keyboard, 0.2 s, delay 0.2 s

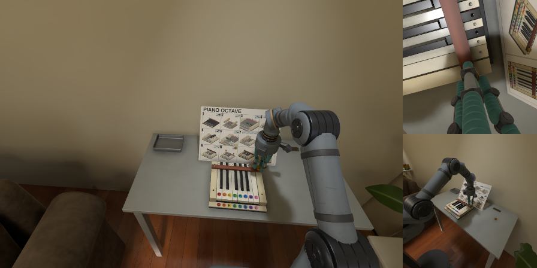R 286 722 567, 0 100 0, -39 0 92, 24. Base. Camera 800, 0 67 75, 100 0 0

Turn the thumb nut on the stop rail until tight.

> d1 e23 x11
